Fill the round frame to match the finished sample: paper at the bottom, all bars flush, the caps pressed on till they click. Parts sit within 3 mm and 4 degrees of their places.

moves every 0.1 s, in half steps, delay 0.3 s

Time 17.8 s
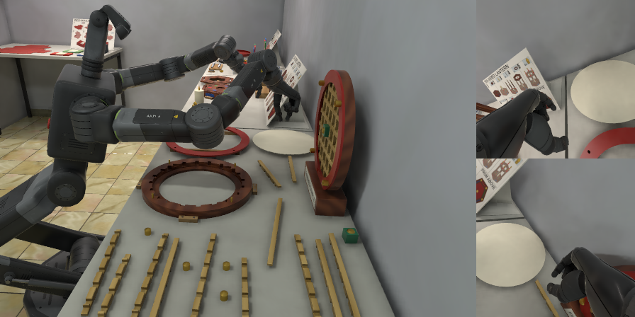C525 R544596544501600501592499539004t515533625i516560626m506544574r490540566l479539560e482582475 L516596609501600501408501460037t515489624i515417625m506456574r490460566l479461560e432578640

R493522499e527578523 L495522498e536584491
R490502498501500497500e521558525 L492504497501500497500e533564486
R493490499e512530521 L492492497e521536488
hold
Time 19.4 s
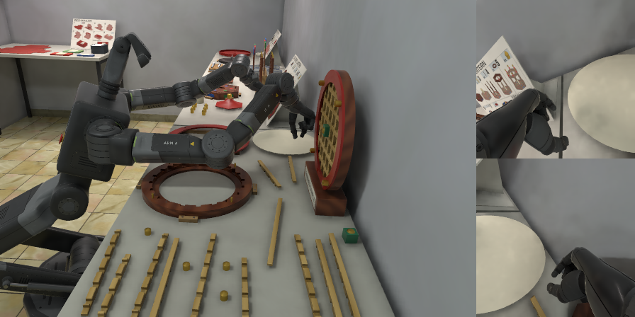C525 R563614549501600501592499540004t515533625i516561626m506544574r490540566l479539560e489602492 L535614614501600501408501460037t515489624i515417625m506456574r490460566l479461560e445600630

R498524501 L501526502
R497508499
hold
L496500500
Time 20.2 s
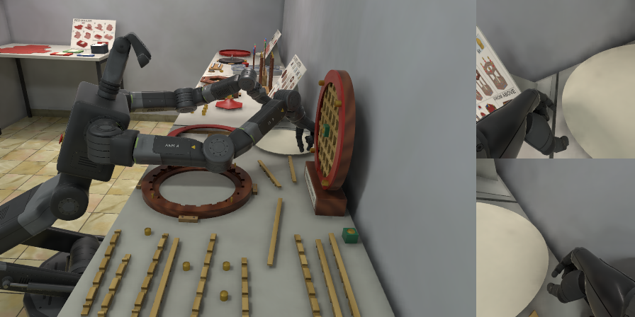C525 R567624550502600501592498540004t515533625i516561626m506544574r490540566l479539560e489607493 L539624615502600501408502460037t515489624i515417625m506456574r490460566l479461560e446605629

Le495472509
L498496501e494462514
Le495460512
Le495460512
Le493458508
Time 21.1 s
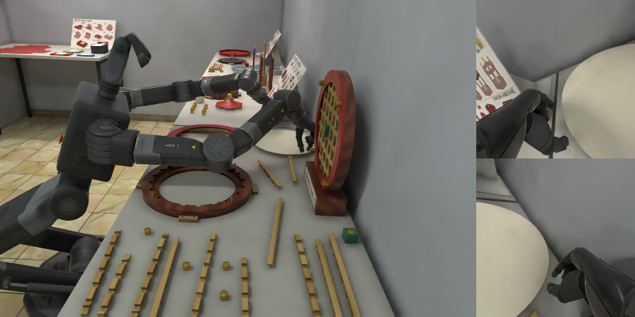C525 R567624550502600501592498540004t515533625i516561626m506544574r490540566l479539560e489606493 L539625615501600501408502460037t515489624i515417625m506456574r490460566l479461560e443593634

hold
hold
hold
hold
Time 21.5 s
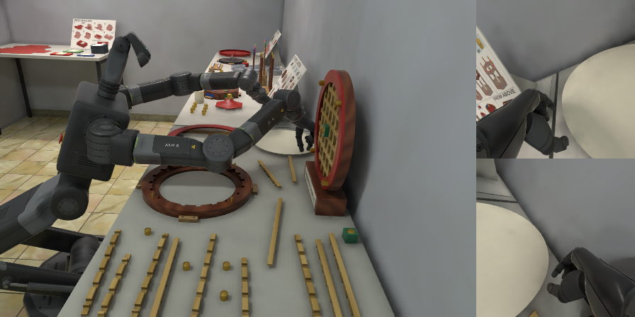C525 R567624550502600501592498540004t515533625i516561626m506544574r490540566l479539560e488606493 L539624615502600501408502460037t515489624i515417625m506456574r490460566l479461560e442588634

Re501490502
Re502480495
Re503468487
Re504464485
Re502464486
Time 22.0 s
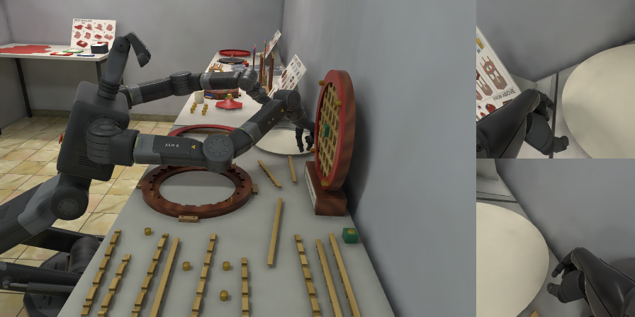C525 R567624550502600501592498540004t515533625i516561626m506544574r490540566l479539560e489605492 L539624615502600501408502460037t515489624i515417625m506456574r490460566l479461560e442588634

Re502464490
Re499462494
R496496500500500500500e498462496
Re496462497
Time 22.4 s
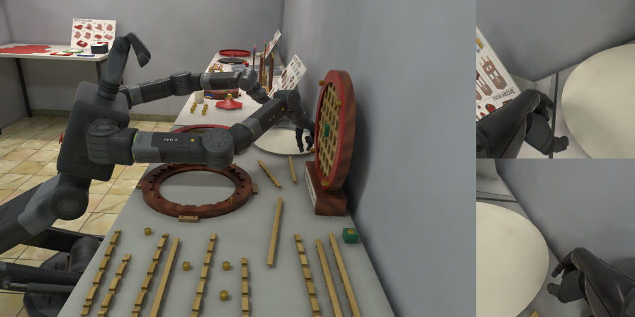C525 R567624550502600501592498540004t515533625i516561626m506544574r490540566l479539560e489598488 L539624615502600501408502460037t515489624i515417625m506456574r490460566l479461560e442588634

Re498462501
Re497468504
hold
hold
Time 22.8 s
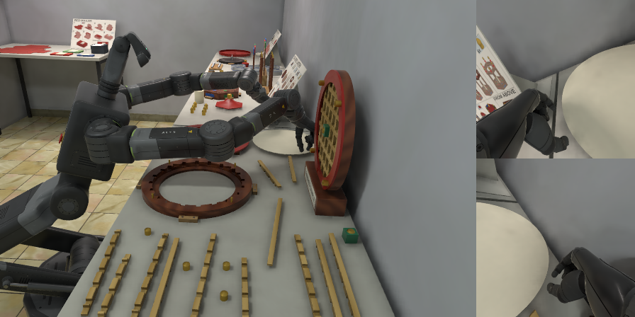C525 R567624550502600500592498539004t515533625i516561626m506544574r490540566l479539560e488591485 L539624615502600501408502460037t515489624i515417625m506456574r490460566l479461560e442588634

hold
hold
R498498501
Ll501502497
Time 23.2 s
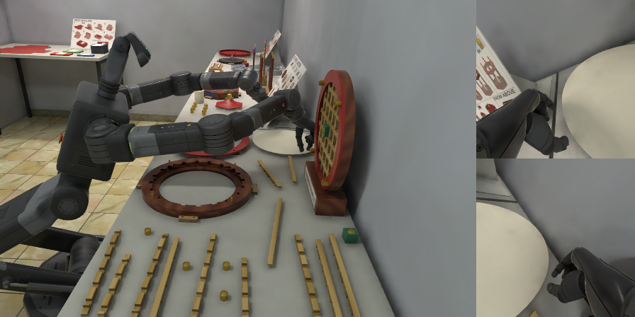C525 R567624550502600501592498539004t515533625i516561626m506544574r490540566l479539560e488588485 L539624615502600501408502460037t515489624i515417625m506456574r490460566l479461560e442588634

Ll500501496
L496496502l500501496
Ll500500497
hold
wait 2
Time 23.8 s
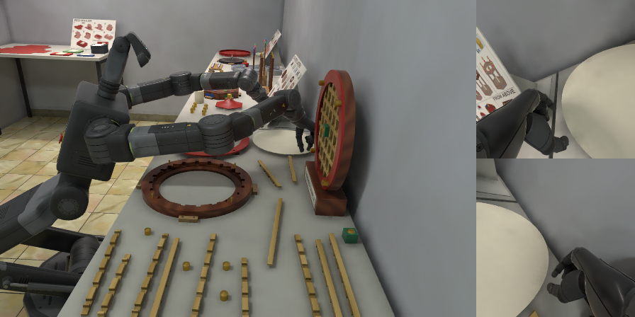C525 R567624550502600501592498539004t515533625i516561626m506544574r490540566l479539560e488588485 L539624615502600501408502460037t515489624i515417625m506456574r490460566l479462556e442588634

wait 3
Rl500499496
hold
Rl501499496
Rl501500497
Rt500500499
Rl500500499
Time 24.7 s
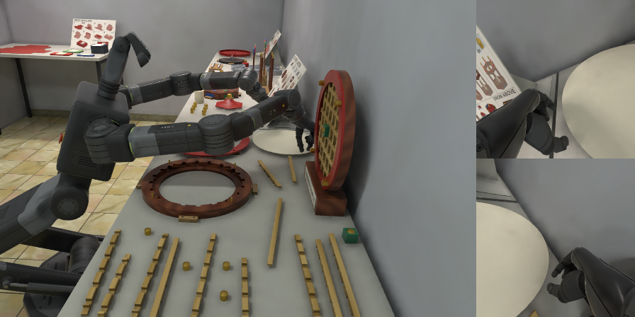C525 R567624550502600501592498540004t515533625i516561626m506544574r490540566l479538556e488588485 L539624615502600501408502460037t515489624i515417625m506456574r490460566l479462555e442588634

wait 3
R496510500 L497510499
R496522502 L497522499499502498500
R498530501 L497530499
R498524501 L499526498
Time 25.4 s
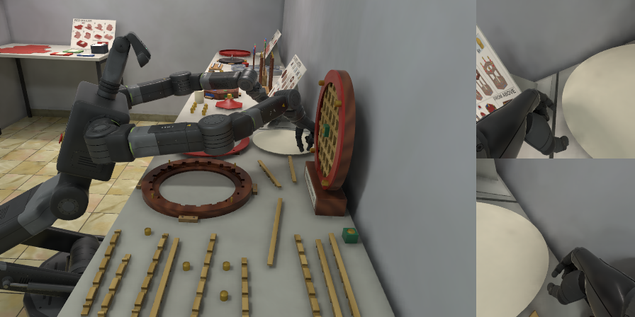C525 R567624550502600501592498540004t515533624i516561626m506544574r490540566l479538554e488588485 L539624615502600501408502460037t515489624i515417625m506456574r490460566l479462555e442588634

R496516502 L499518498
R495510503 L498508496
R494504505 L499502494
R493500508 L500500491
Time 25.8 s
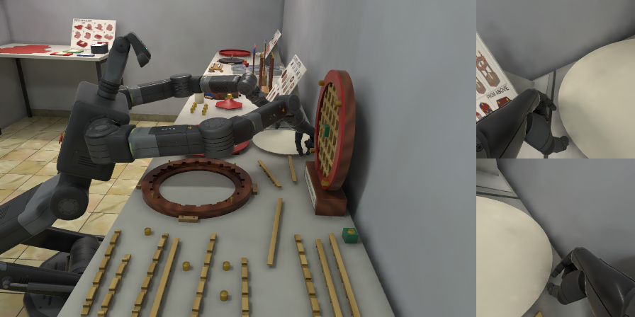C525 R567630551502600501592498540004t515533624i516561626m506544574r490540566l479538554e488591485 L540630615502600501408502461037t515489624i515417625m506456574r490460566l479462555e442591635

R493500512 L501500488
R495500512 L502500490
L502500490
R495500507 Lt503500500
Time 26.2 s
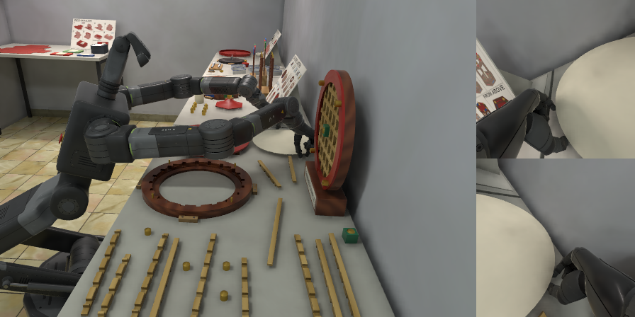C525 R566631551502600501592498539004t515533624i516560626m506544574r490540566l479538554e488591485 L540630613502600501408502461037t514489624i515417625m506456574r490460566l479462555e443591634

R495500507502500499500t502501500 Li501501500
hold
Lt504499500
hold
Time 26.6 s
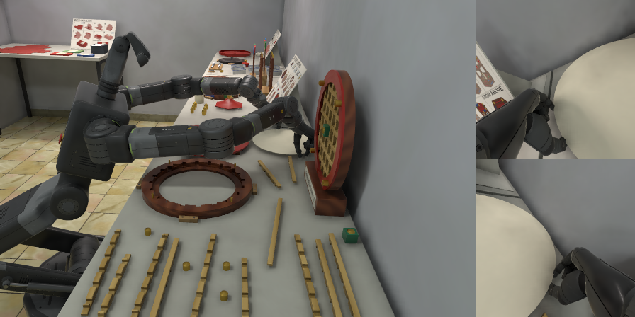C525 R566631552502600500592498539004t513533624i515560625m506544574r490540566l479538554e488591485 L540630613502600501408502461038t512489624i514417625m506456574r490460566l479462555e443592633

R495494507 L499494494
R495486507t503501500 L499486494
R495470507e499482512 L497470495
R495452507i500499500 L496452493
R486440503 L486440489500500500500
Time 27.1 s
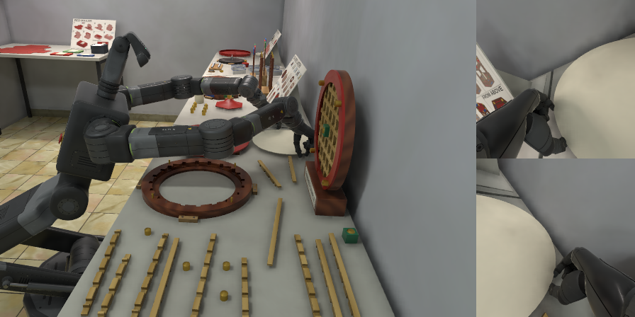C525 R566630552502600501592498539004t513533624i515561626m506544574r490540566l479538554e488591485 L541630613502600501408502461038t513490624i514417625m506456574r490460566l479462555e443591633

R475436499500494500500 L469436482500496500500e495464498
R461444493500490500500 L446446471500492500500e484464517
R447464488500484500500 L423464462499488498500i501502501
R438484483500484500500 L411486455498486501500
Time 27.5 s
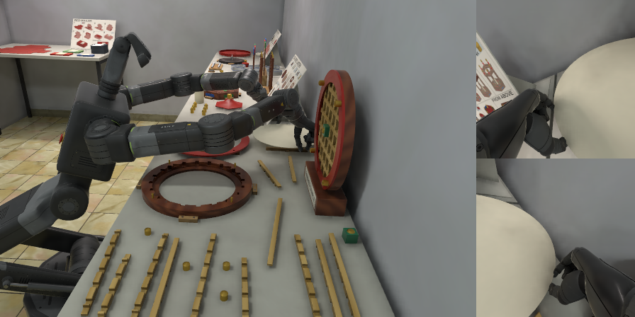C525 R565621551502600501592498539004t513533624i515561626m506544574r490540566l479538554e487586485 L538621612502600501409502460038t513489624i514417625m506456574r490460566l479462555e442587633

R435494481500482500500 L407494452498484501500
R435494481500482500500 L407496452498484501500
R433496482503482501500e486504444 L405496453500484500500e486486513
R434496483501482502500e484502450 L405494453500484500500e488482508
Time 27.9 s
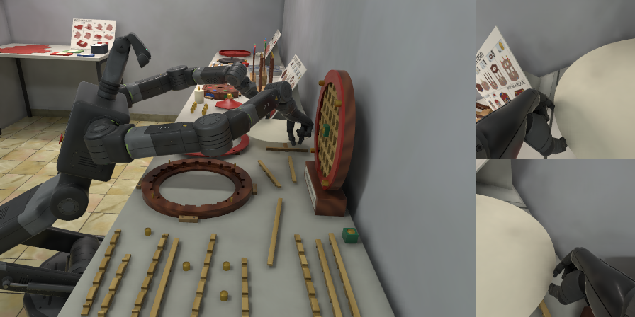C525 R556617547502600500588498548004t513533624i515561626m506544574r490540566l479538554e486585474 L523617605502600501413502451038t513490624i513417626m506456574r490460566l479462555e437583640

R435496485501482502500e483502452 L407494452500484500500e494484501
R437496486501482502500 L415496455498486501500e499492498
R444496490501484502500 L425498461499486503500e501486493
R452496493501488502500 L439496467498490501500e496470491
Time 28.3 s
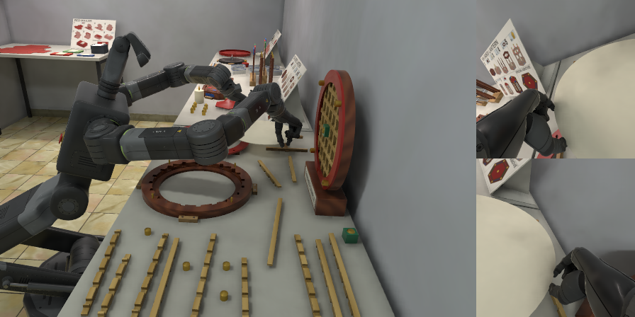C525 R543617542502600501581498558004t513533624i515561626m506544574r490540566l479538554e483586462 L504617595503600502419503441038t513490624i513417626m506456574r490460566l479462555e434580643

R462494496500490500500 L451494473500492500500e496464487
R469494500500492500500 L463496480500494500500e492460488
R477496503500494500500 L475498486e495470489
L488496490498498501500e496480493
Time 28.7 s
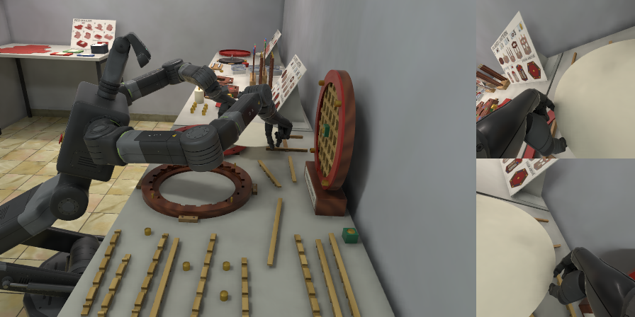C525 R536617539502600501577498564004t513533624i515561626m506544574r490540566l479538554e480587456 L493617590502600502424503435038t512490624i513417626m506456574r490460566l479462555e433575642

R491496504 L495496494
hold
hold
hold
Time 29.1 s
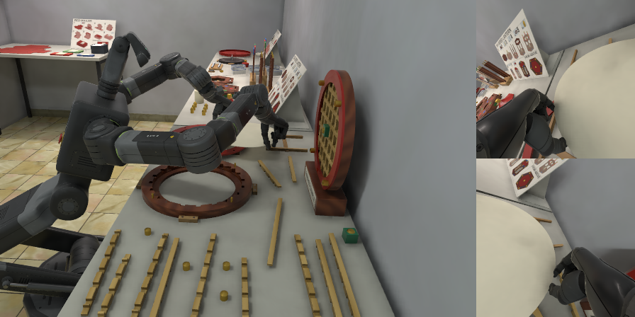C525 R534618539502600501576498565004t513533624i515561626m506544574r490540566l479538554e479587454 L491617589501600502425502434038t512490624i513417626m506456574r490460566l479462555e432571641

R492494506 B499500499
B493497491
B480493476
R492492502502498499500 B466488458
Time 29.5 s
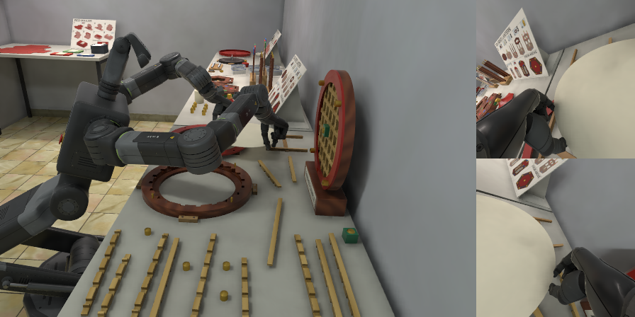C525 R534617539502600501576498565004t513533624i515561626m506544574r490540566l479538554e479587454 L491617588501600501425502434038t512490624i513417626m506456574r490460566l479462555e432571641

R487488497 B454485444
B445482434
B442482431
B444483433
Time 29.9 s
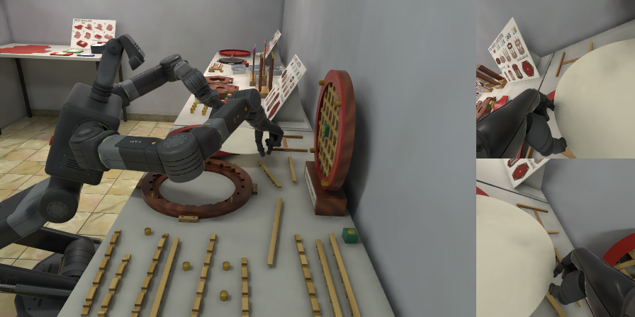C525 R523617513502600500582498557004t513533624i515561626m506544574r490540566l479538554e460587434 L485617567501600501418502442038t512490624i513417626m506456574r490460566l479462555e433570625

B450484439
B460487450
B473491466
B487496484
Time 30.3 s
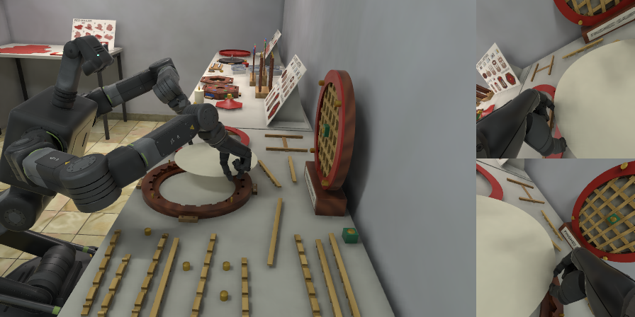C525 R493617465502600501592498538004t513533624i515561626m506544574r490540566l479538554e419587404 L467617526502600501408502461038t512490624i513417626m506456574r490460566l479462555e429571596

hold
hold
hold
hold
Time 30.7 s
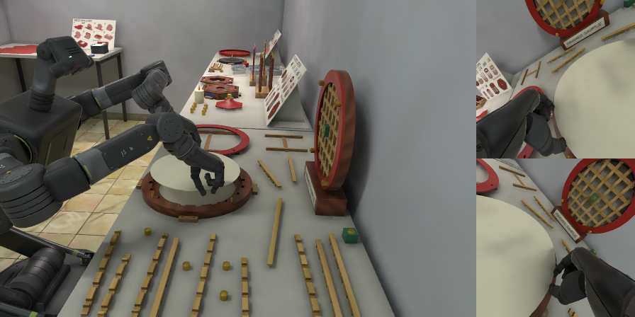C525 R486617456502600500594498534004t513533624i515561626m506544574r490540566l479538554e406587396 L463617518502600501406502465038t512490624i513417626m506456574r490460566l479462555e427571588

hold
hold
hold
hold
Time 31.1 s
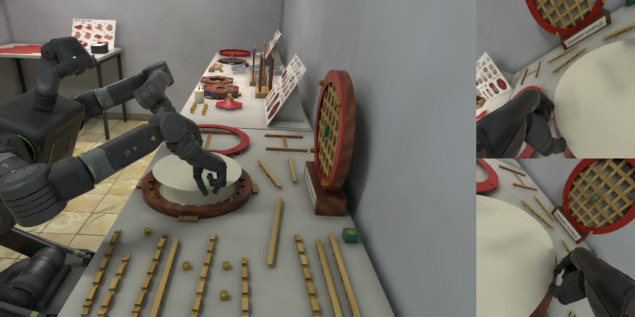C525 R486617456502600500594498534004t513533624i515561626m506544574r490540566l479538554e406587396 L463617518502600501406502465038t512490624i513417626m506456574r490460566l479462555e427571588

hold
hold
R495498509 L496500497
R495504509 L497504499
R495514509 L497516499
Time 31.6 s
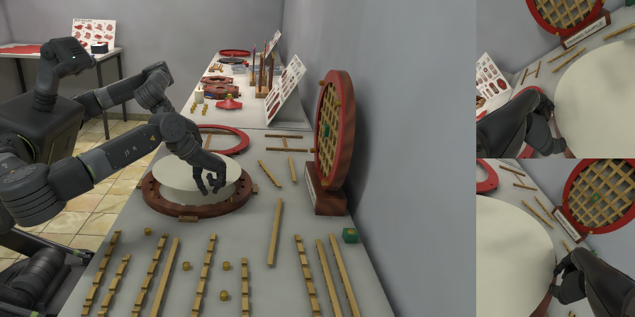C525 R486617456502600500594498535004t513533624i515561626m506544574r490540566l479538554e406587396 L463617518502600501407502465038t512490624i513417626m506456574r490460566l479462555e427571588

R495522509 L499522498
R495524509 L498524496
R497520508 L498520496
R497510508 L498512496
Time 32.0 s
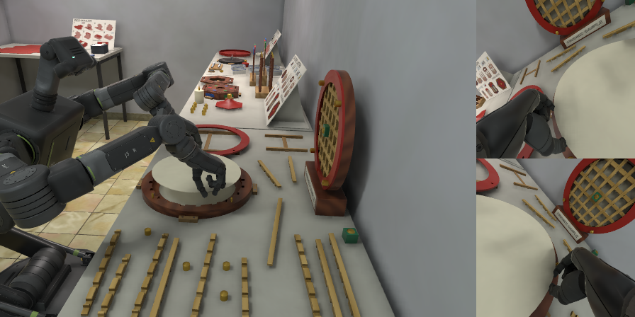C525 R486620457502600500594498535004t513533624i515561626m506544574r490540566l479538554e405589396 L463620519502600501407502465038t512490624i513417626m506456574r490460566l479462555e427572588

R495504509 L499506498
R495500509
hold
hold
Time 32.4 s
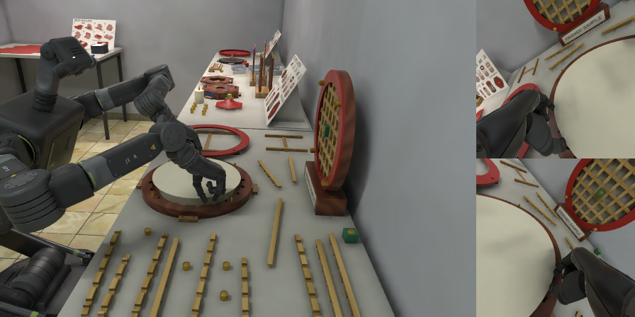C525 R486624457502600500594498535004t513533624i515561626m506544574r490540566l479538554e405590395 L463624518502600501406502465038t512490624i513417626m506456574r490460566l479462555e428574588

hold
R496498506t501500500 L500498496t502499500i501501500
R495500504t499500500i500499500 L499500494t499500500i500501500
R497500504t500499500i500501500 Lt500501500i500499500
Rt501498500i500502500 L498500496
R499498503t501498500 L497498504
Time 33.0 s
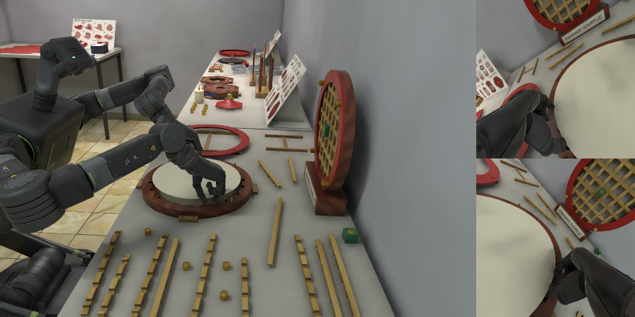C525 R486624457502600500594498535004t513533624i515561626m506544574r490540566l479538554e405590395 L463624518502600501406502465038t512490624i513417626m506456574r490460566l479462555e428574588

R499496498 L495498507
R501496493 L495496512
R504496489i500501500 L494496514
R504494489i500502500l500500501 L495494513t501501500i501501500l500500501
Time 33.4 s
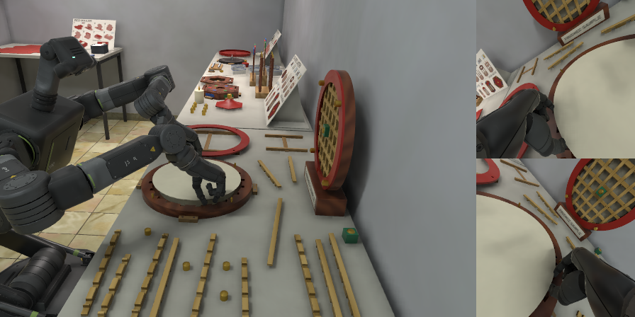C525 R486625456502600500594498535006t512532624i515562626m506544574r490540566l479538554e405591395 L463624518502600501406502465039t511490624i513416626m506456574r490460566l479462555e428575588

R501492493t501500501i499501500l500501503 L495492509t502501501i501500500l500500503
L496492506
R498494501t502500501i500499500l500501503 Li501499500l500499503
Rt501500500l500500502 Lt502500500l500499502
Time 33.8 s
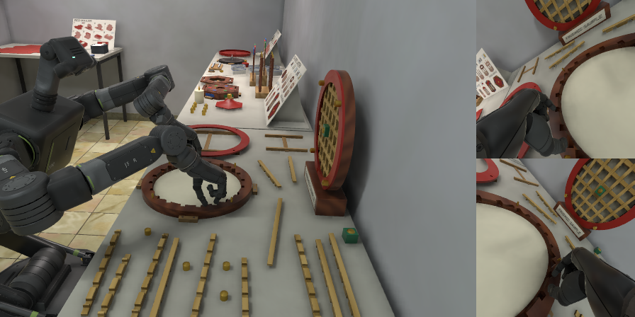C525 R487624454502600501594498535007t513531624i515563626m506544574r490540566l479538555e405591395 L462624520502600501406502465039t512491624i514416626m506456574r490460566l479462555e428575590

Rl500500502
R498496501
L498498501l501500501
hold
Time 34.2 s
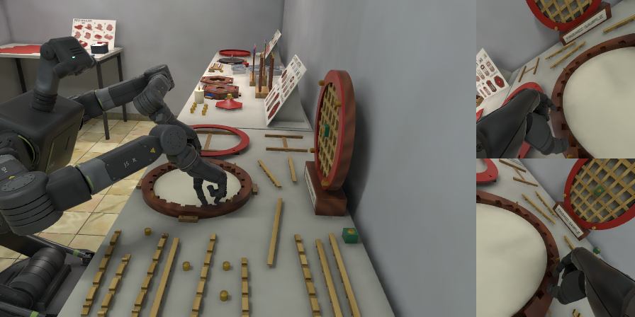C525 R487624454502600501594498535007t514531624i515563626m506544574r490540566l479539559e405591395 L462623521502600501406502465041t515491624i515415626m506456574r490460566l478461559e427574590

R498496501
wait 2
R498472496t501495500i500504500 L497474504
R498448487500502500500t501493500i500506500 L495448513500504500500
R497434457500510500500 L485428543499512498500e473472549
R496444424500518500500t500497500 L474432575498522496500e454478587
R497464394501524497500 L467450601499528494500
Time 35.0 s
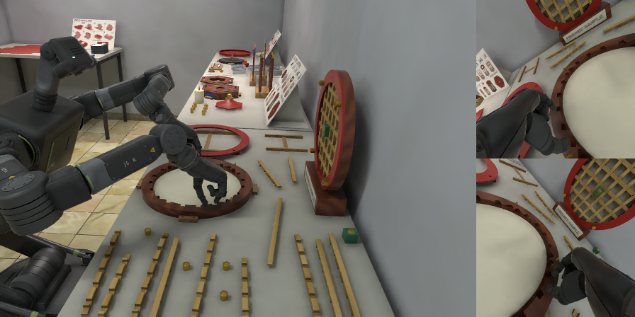C525 R487621453502600501594498535010t515529624i516564626m506544574r490540566l479539559e404589395 L462621521502600501406502465041t515491624i515415626m506456574r490460566l479461560e427573591

R497484385501524497500e457502468 L464468613500532496500
R497498377499526498500 L463480619500534496500
R499496376499526498500 L462480621498534496500
R497496377499528498500 L461480620498534496500
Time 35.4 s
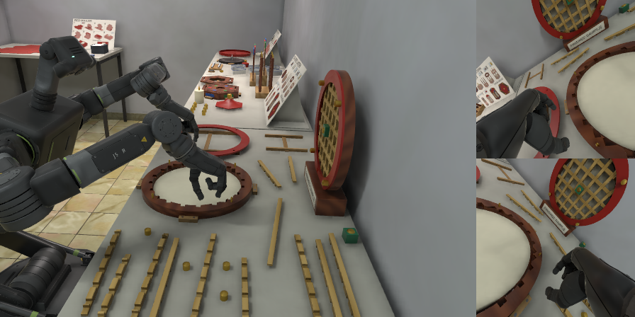C525 R487612438503600501597497524016t515525624i516568626m506544574r490540566l479539559e398588390 L457610535505600500402505479041t515491624i515415626m506456574r490460566l479461560e416572611

R497498377499528498500 L461480620498534496500e379558608
R497510381499526498500 L463482619500534496500e371558592
R499524389499524498500 L461482620500534496500e366560577
R499546420499516498500 L462482621500534496500
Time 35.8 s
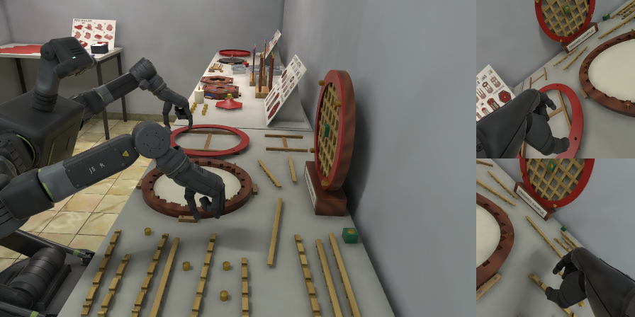C525 R488612414504600500600496506017t515525624i516568626m506544574r490540566l479539559e391589385 L450606557507600498400507502041t515491624i515415626m506456574r490460566l479461560e395582635

R499554458499510498500 L463480619500534496500
R497542486 L463480621500534496500
R498524496 L463480619498536496500
L462480621497534495500
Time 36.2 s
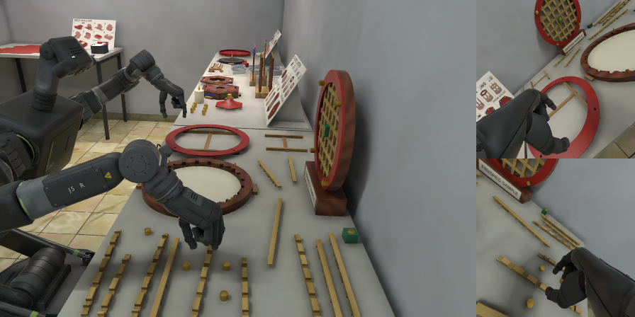C525 R488618395505600500600495493017t515525624i516568626m506544574r490540566l479539559e387593382 L443603580510599495403511524041t515491624i515415626m506456574r490460566l479461560e370593647

R498504501 L463482619500534496500
L463482619502534495500
L463482614500534496500e473516500
Re501494502 L468484598500530496500e488514499
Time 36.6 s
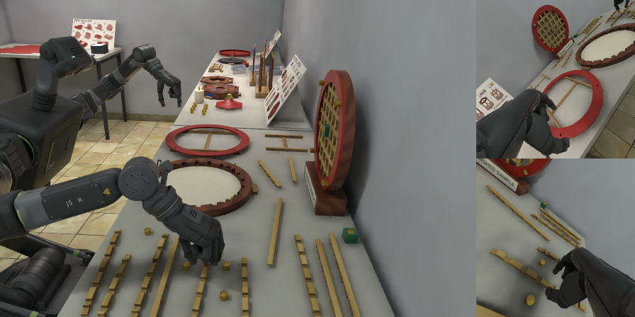C525 R488623394505600499599495491017t515525624i516568626m506544574r490540566l479539559e386594382 L435600603512599491412514544041t515491624i515415626m506456574r490460566l479461560e352601649

R498496501 L474486578501524497500
L484490548501516497500
L491496527
L496498511
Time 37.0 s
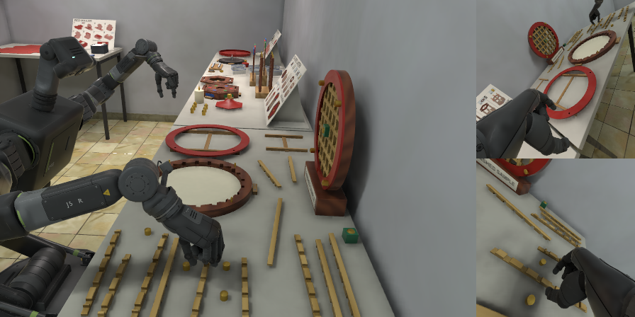C525 R488623394505600499599495491017t515525624i516568626m506544574r490540566l479539559e386593382 L429597623513598488423517562041t515492624i515415626m506456574r490460566l479461560e348604648

hold
hold
hold
hold
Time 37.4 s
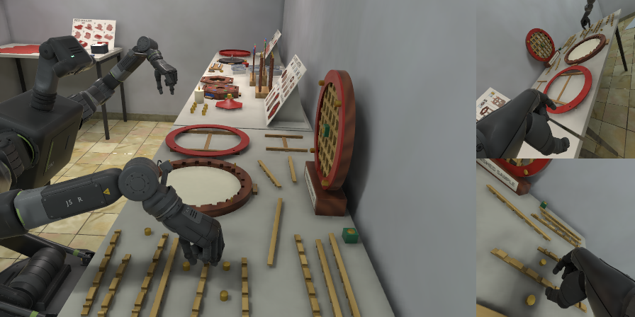C525 R488623394505600499599495491017t515525624i516568626m506544574r490540566l479539559e386593382 L427596628513598488427518566041t515492624i515415626m506456574r490460566l479461560e348604648

hold
R499500498 L499496498
hold
L499498498500502500500
L499498498
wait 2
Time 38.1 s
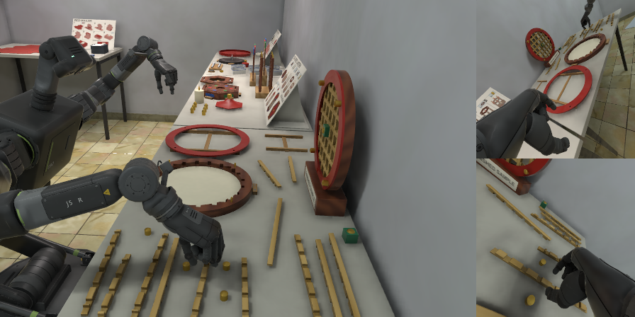C525 R488623394505600499599495491017t515525624i516568626m506544574r490540566l479539559e386593382 L427596628513598488427518566041t515492624i515415626m506456574r490460566l479461560e348604648

R498512501t500506500i500493500
R496528502
R496534502t500506500i500493500 L497498499
R497528499t500505500i501493500
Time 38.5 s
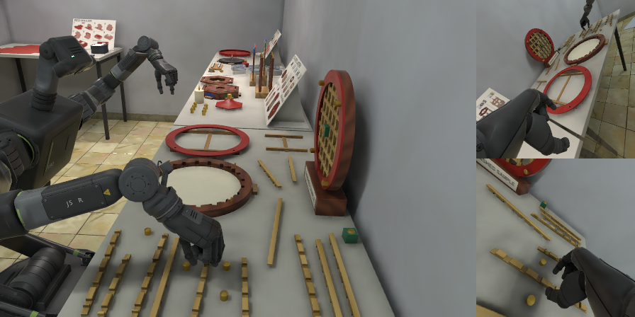C525 R488624394506600499599494491015t515526625i516567626m506544574r490540566l479539559e386594382 L427596628513598488427518566041t515492624i515415626m506456574r490460566l479461560e349604648

R499516498t500504500i501493500
R497508499t500504500i501493500
R498502501
Rt500504499i501493498r500500499
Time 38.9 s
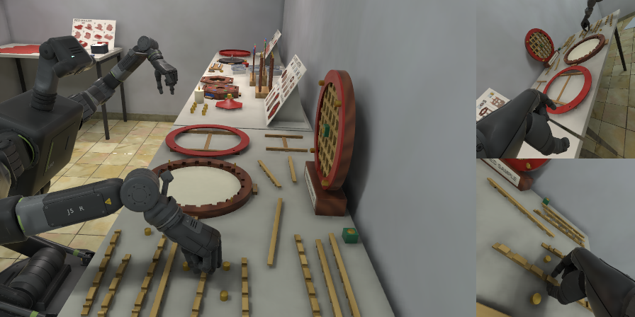C525 R488630394505600499599495491003t515533625i516558626m506543574r490540566l479539559e385596381 L427596628513598488427518566041t515492624i515415626m506456574r490460566l479461560e349604648

Rt500509497i501490496m500500497r500500497l500501498
Rt501511496i502489495l501500497
Rt501513496i502488495m500500497r500500497l501501497
Ri502488496m500500497r500500497l501501498
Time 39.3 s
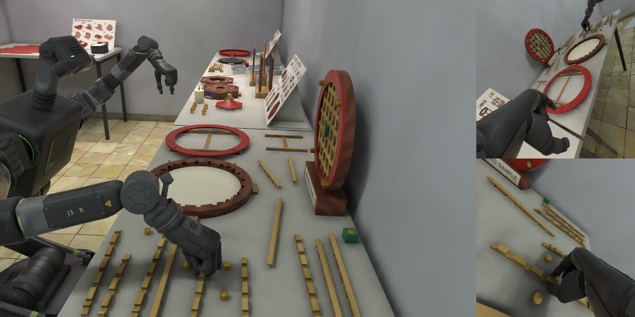C525 R488630395505600499599494491002t515533625i516556626m506544574r490541565l478539559e385596381 L427596628513598488427518566041t515492624i515415626m506456574r490460566l479461560e349604648

Rt501511497m500500497l501501498
R497484499m500500497r500500497l500500498
R497458499
R496426511500498500500i502487496m500500497r500500497l500500498
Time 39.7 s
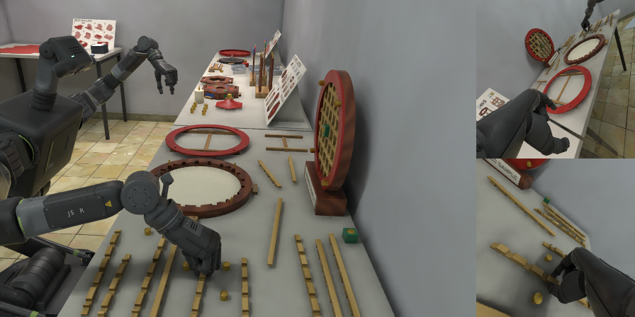C525 R488630395505600499599495491001t515534624i516556626m506544569r490541561l479540555e385596381 L427596628513598488427518566041t515492624i515415626m506456574r490460566l479461560e349604648

R494402532
R489412563m500500497r499501497l500501498e517468512
R482444596e514472511
R478480618500498500500m500501498e517480512
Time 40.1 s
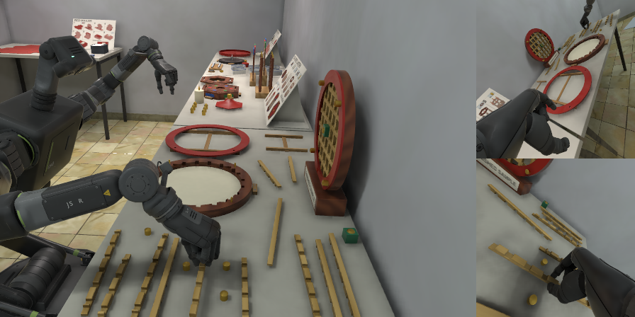C525 R487619397505600499600495492001t515534624i517556626m506544566r491540559l479540553e386593382 L427596628513598488427518566041t515492624i515415626m506456574r490460566l479461560e349604648

R474492629m500501498r500501499l500501499
R473498631
R475500630501498502500
R478498631501496502500e544482530
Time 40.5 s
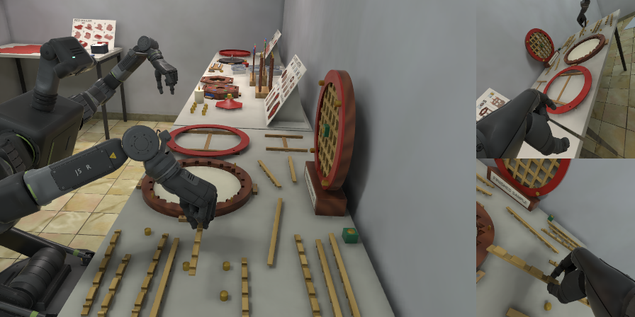C525 R484612417506600499600494493002t515534624i517555626m506545564r490541557l478541552e389588384 L427596628513598488427518566041t515492624i515415626m506456574r490460566l479461560e349604648

R476498628e546476535
R474498629e552478541
R474496629500498500500e555476549
R476496628e559478556
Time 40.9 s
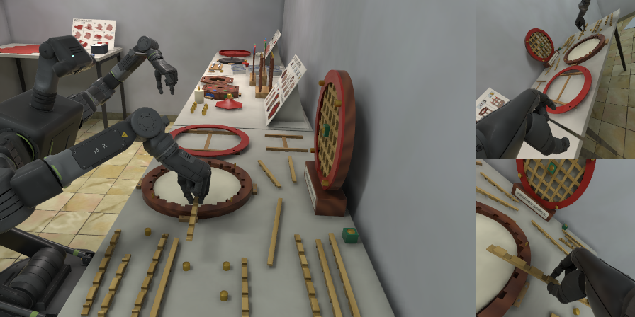C525 R479612442505600500600495494002t515534624i517555626m506545563r490542556l478542551e397585390 L427596628513598488427518566041t515492624i515415626m506456574r490460566l479461560e349604648

R474498629500496500500e559472565
R475506626
R476514623
R480532599503498501500
